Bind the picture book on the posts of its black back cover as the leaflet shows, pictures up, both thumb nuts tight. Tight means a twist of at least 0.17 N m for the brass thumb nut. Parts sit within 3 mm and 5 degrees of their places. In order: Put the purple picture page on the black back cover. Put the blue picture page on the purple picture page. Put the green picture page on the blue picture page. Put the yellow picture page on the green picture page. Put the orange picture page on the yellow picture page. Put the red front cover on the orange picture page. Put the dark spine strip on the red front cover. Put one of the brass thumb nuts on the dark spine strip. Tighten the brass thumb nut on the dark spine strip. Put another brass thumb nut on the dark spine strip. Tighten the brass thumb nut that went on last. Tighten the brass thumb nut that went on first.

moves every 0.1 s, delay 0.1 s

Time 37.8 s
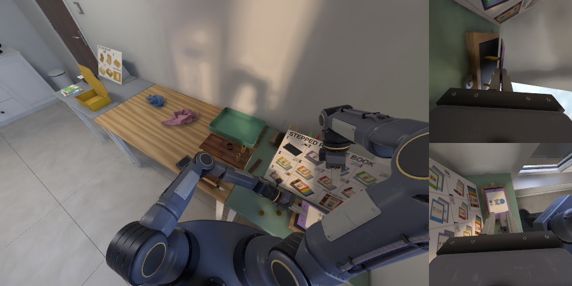C551 R609622299526583450438474426024e571537262 L604680286583514445512401492003e487636325 E504550

hold
R499499500 L499499499500500500510
R501498507501498500500 L499499499500500500506
R505496518501494500500
R510495532502488500500
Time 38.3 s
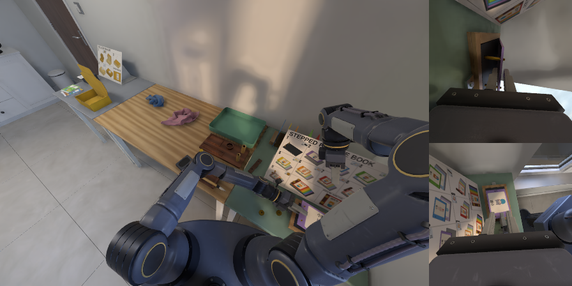C551 R610621303527583452442475423024e570537265 L604680286582514445512401492013e487636325 E504550

R514493544503484501500
R517491556504480501500
R519491563504477500500
R517492566505475500500 L498501500502500503500
R513493568506473500500 L497504501505500507500
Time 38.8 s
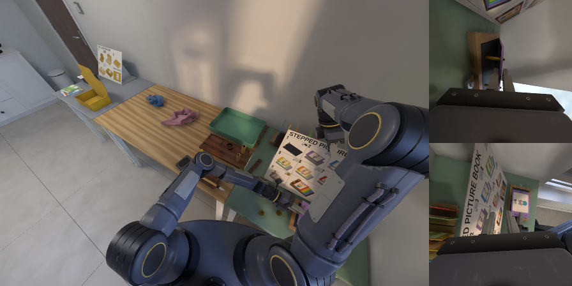C551 R619618334541586471476479405024e568543281 L604681286582516446514401491009e487634325 E504550

R506495569506470500500 L497505501506500509500
R500498572506466501500 L497505501506500509500
R496500571507465501500 L496507502506501510500
R494502571507465500500 L495509503506501510500
R492509571507467500500 L491510505505500508500
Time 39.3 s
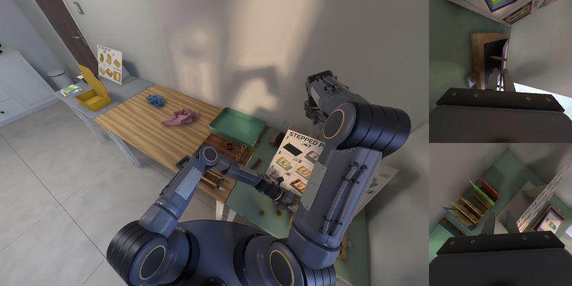C551 R620617374546588508536490407024e570552295 L604682287578535447529406481012e492620324 E504550

R491518568506471501500 L486510508504500506500
R490525565506473501500 L482510511
R489530563506474501500 L478509513502500504506
R490533558505477500500 L478503513502499503500
R492537548504481500500 L481494511502499503500
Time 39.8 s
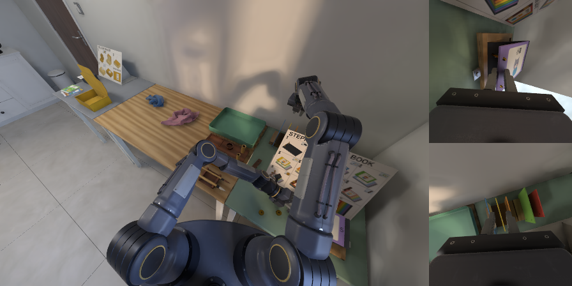C551 R616632408534587536576498435024e576573311 L597681291577537448531407480011e487616327 E504550

R494544531503487500500 L487484507500500501500
R497544512503494500500 L492477503
R498536502 L495485501499500499500
R498525499
R499512499
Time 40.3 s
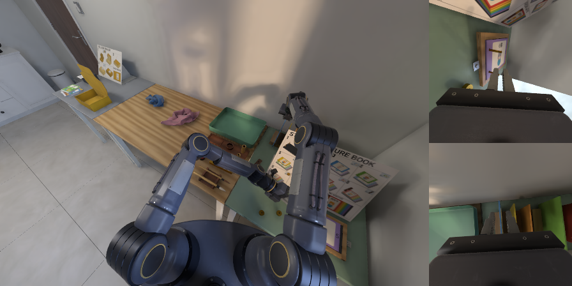C551 R614653417528586543584500445024e578586317 L593674293577537448532407481009e482610328 E504550

hold
L499499499
hold
hold
R498506498
R497514497
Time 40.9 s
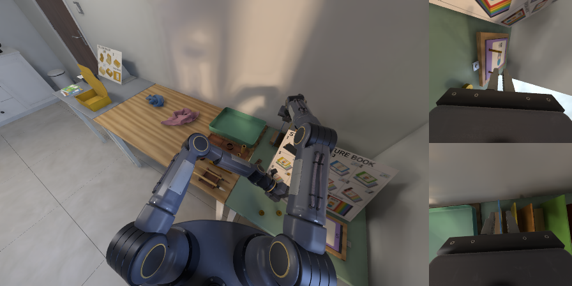C551 R614655417528586543583500445024e578587317 L593674293577537448532407481009e482610328 E504550

R496521495
R496523495
R496521496
R497515497
R497508497
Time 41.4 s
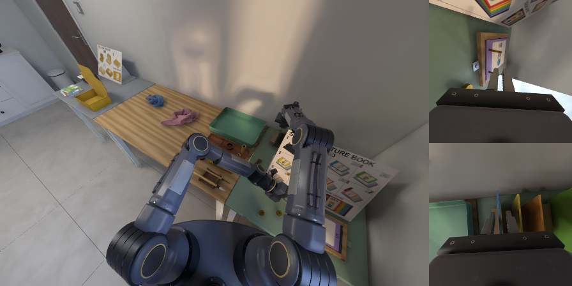C551 R613666415528586543583500445024e578589318 L593674293577537448532407481009e482610328 E504550

R498501498
hold
R499498499500500500476
hold
hold
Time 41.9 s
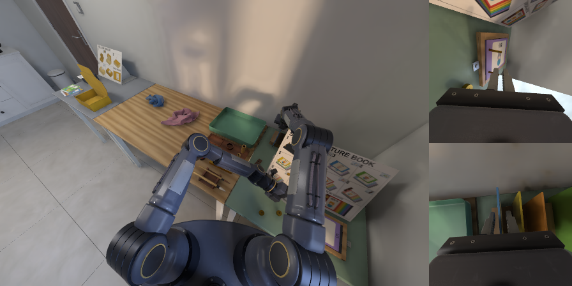C551 R613667415528586543583500445017e578589318 L593674293577537448532407481009e482610328 E504550

hold
hold
hold
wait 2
R499489499 L497496502502501497511
R499479499 L495493504504502495500
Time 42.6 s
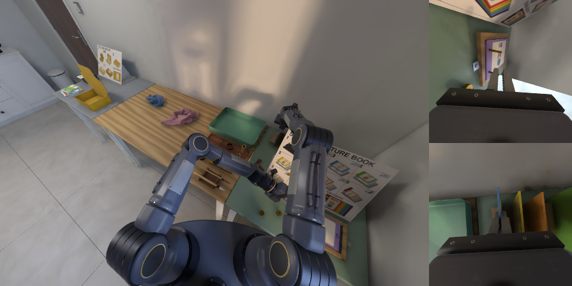C551 R612666415528586543584500445003e577588318 L593674293577537448530407479009e481611328 E504550

R499469499 L494491505506503494500
R499463499 L493489507507503492500
R498451498 L491487509509504489500
R497440495 L489483511511505487500
R495437487499501500500 L488481512512505486500
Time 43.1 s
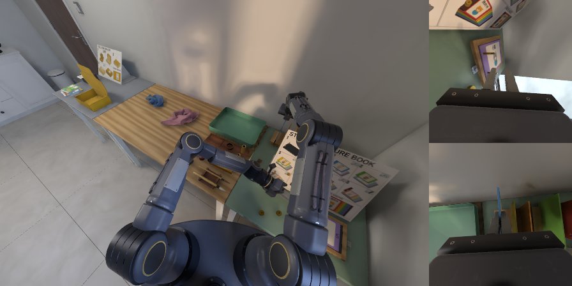C551 R612643414528586543583500445003e577578313 L589668298579531448512408463020e474612331 E504550

R496436480499503500500 L487479514513505484500
R501440474499508500500 L486479514513506484500
R508441470498512500500 L486479515513506483500
R511443468497513500500 L486479514513506483500
R512443467497514499500 L486479514514506484500
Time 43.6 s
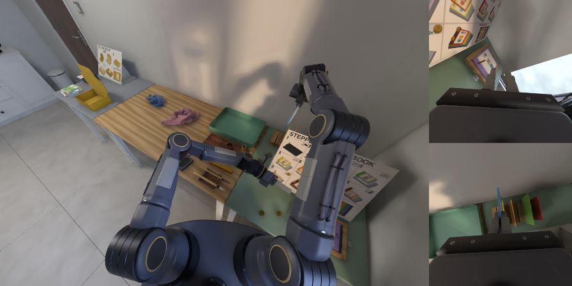C551 R615609400534587536574498433003e574562303 L582656306581519445479421442020e461616334 E504550

R510447465497514499500 L487480514513506484500
R509450459497516499500 L486479515513506483500
R503467449496520499500 L486480513513506484500
R496484438496523499500 L486480513513506485500
R492493432496524499500 L487481512513505485500
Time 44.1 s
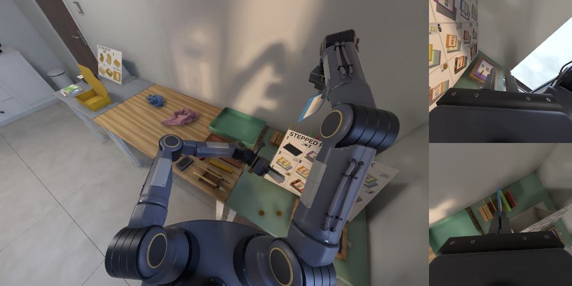C551 R618589376545588517548493412003e571550290 L575646314579509440452448429020e454619334 E504550

R491498429495525500500e496474460 L488482511511505486500
R490502431495525500500e500481463 L490486509509504489500
R489506432495525500500 L493490507507503492500
R487519438494525499500 L494492504505502494500
R485533443494526499500 L495493503504502495500
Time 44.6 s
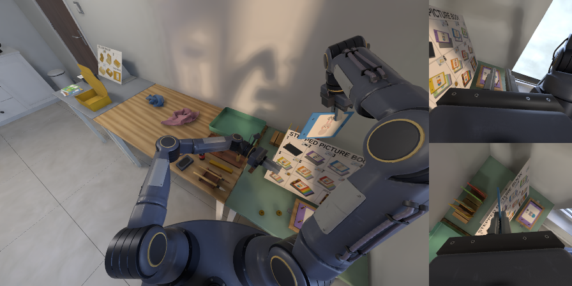C551 R612592340547588488503485401003e570539269 L570639320576505435439471426020e452621334 E504550

R483541448495526500500 L497496502502501497500
R482546450495526500500
R481547452495525499500 L499499499
R481546452496524499500
R482541456497522500500
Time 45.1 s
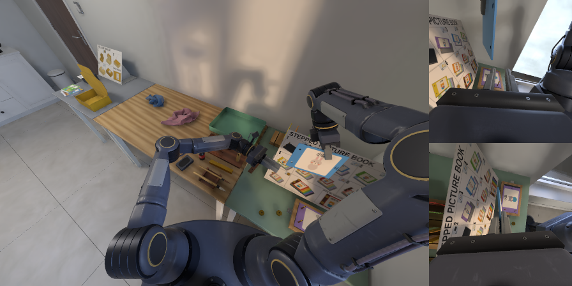C551 R603617312536585461457477412003e571537264 L570638320576504435438474426020e452621334 E504550

R485535463497519500500
R488527472497515500500
R492516482498509500500
R496508490499505500500
hold
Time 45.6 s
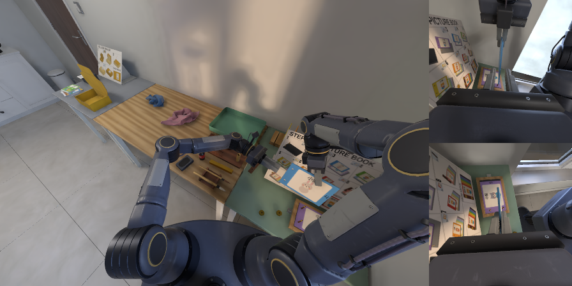C551 R598630299525582449438474426003e571537265 L570638320576504435438474426020e452621334 E504550

hold
hold
hold
L505499494
L512499488
L517499484500500499500
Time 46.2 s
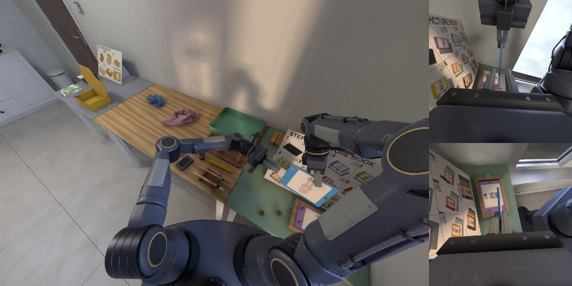C551 R598630299525582449438474426003e571538265 L572638318576504435438474426020e454621334 E504550

L519500483
L517500485
L513499487
L506499493
L501499497499500500500
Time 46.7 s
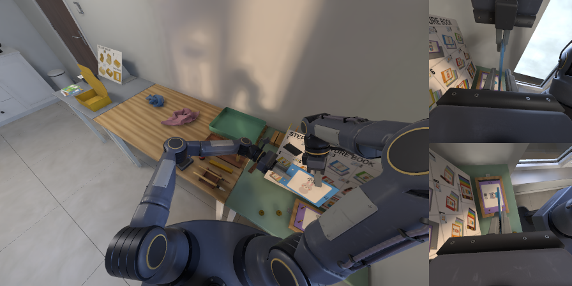C551 R598630299525583449438474426003e571538265 L580638311576503435437475426020e460622334 E504550

hold
L499500500500500500480
hold
hold
hold
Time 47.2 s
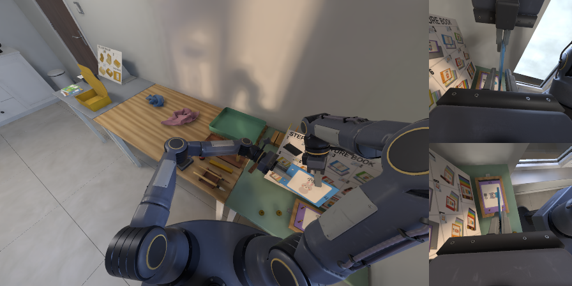C551 R598630299525582449438474426003e571538265 L580638312576503435437474427014e461623334 E504550

L499499499
hold
hold
hold
R499499499500500500511
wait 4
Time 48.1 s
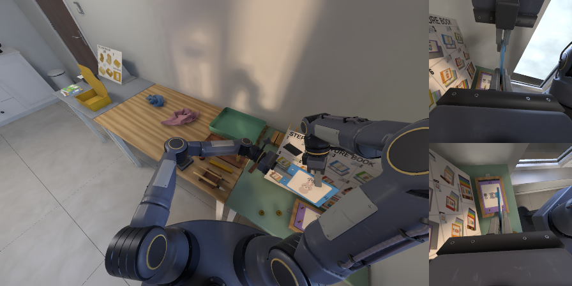C551 R598630299525582449438474426014e571538265 L580638312576503435437474427003e461623334 E504550

hold
R499498499501500500510 L498504498
R500495500 L496513496
R500493500500500500500 L499523492497499503500
R500492501 L504530486491498508500
